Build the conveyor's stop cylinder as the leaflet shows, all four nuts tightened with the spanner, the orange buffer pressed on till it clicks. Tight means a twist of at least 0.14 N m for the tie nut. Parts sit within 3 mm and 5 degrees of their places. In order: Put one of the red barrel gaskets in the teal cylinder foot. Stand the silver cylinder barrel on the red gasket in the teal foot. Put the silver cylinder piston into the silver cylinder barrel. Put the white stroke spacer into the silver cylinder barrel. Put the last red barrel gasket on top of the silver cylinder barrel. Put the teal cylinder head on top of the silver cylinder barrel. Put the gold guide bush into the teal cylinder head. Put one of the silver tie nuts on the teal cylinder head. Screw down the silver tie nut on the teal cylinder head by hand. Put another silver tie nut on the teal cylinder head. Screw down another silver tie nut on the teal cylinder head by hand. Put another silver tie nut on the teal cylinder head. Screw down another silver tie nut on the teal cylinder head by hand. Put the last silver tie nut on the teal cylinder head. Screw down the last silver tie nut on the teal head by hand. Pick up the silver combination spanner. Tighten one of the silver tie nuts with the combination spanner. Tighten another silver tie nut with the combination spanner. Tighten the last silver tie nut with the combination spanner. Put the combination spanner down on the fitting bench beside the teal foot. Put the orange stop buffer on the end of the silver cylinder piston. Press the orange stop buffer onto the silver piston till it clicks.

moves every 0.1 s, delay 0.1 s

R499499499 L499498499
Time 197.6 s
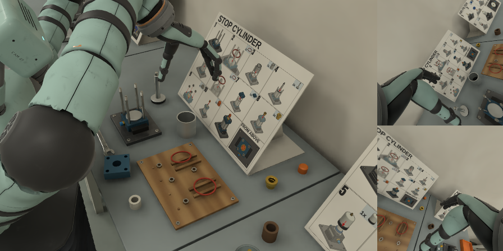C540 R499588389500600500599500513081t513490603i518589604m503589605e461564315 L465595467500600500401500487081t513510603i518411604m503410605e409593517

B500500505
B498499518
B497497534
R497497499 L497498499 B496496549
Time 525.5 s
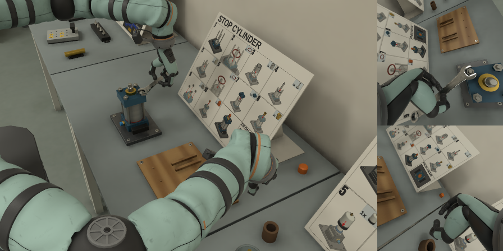C540 R537647371500600500568500573006t515526591i515553592m506536562e475588298 L477642469452585520425448541003t515473591i515453591m505462553e411591493

L497498501500500498500
L497498501500500497500
L496498502499499496500
L496498502497498495500
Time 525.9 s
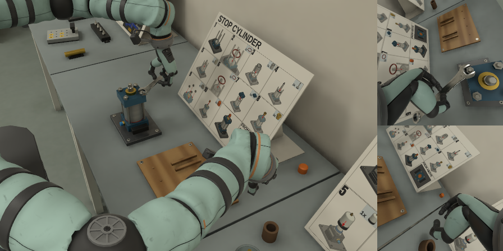C540 R537647371500600500568500573006t515526591i515553592m506536562e475588298 L476642470456587520422451540003t515473591i515453592m505462553e409591495

L499499499496501494500
L501500498496505494500
L499500499496501495500
L497499500497497496500
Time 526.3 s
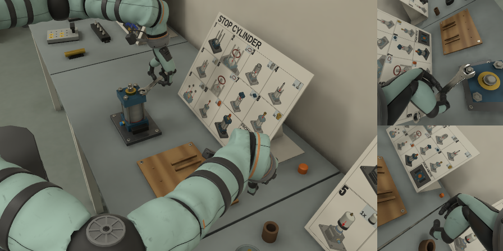C540 R536647371500600500568500573006t515526591i515553592m506536562e475588298 L477643469463591516420460544003t515473591i515453592m505462553e405594498

L497499499498498497500
L498499499498500498500
L499499499
hold
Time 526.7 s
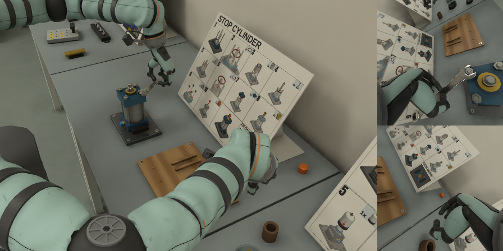C540 R536647371500600500568500573006t515526591i515553592m506536562e475588298 L477643469466593512417464544003t515473591i515453592m505462553e404595499

L499499500500501500500
hold
L498498500
hold
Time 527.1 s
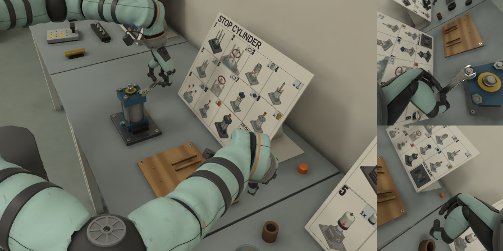C540 R537647371500600500568500573006t515526591i515553592m506536562e475588298 L477643468466593513418464544003t515473591i515453592m505462553e404595499

hold
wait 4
Lt500494497i501505498
hold
L500498499500502500500
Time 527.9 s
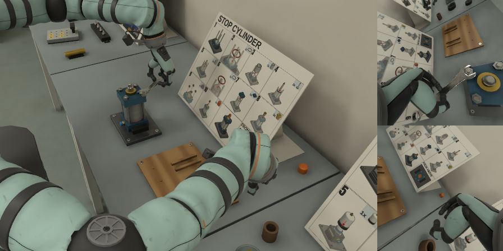C540 R537647371500600500568500573006t515526591i515553592m506536562e475588298 L477643468466593513418464544003t515473591i516453592m505462553e404595499

L503498496500508500500
L506498494500515499500
L507499492500518499500
L506498492500516500500
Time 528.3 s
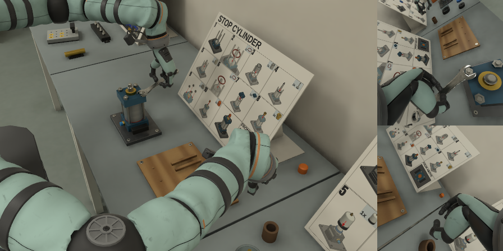C540 R537647371500600500568500573006t515526591i515553592m506536562e475588298 L480643466470593519428465559003t515473591i516453592m505462553e408596495

L502498495500509500500
hold
hold
hold
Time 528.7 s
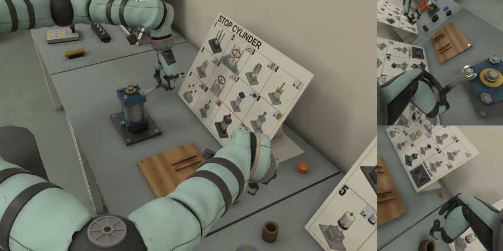C540 R537647371500600500568500573006t515526591i515553592m506536562e475588298 L481643465471593521433464565003t514473591i516453592m505462553e409596494

hold
hold
hold
L498498501500501500500
hold
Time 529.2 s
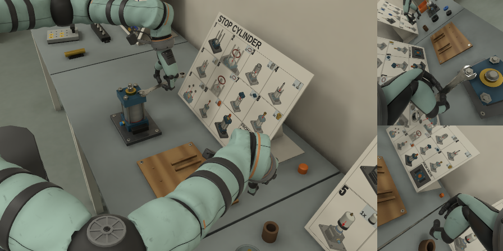C540 R537647371500600500568500573006t515526591i515553592m506536562e475588298 L480643465471593521433464565003t514473591i516453592m505462553e409596494

hold
L499499499500501500500
L501499496500508500500
L503498492500515500500
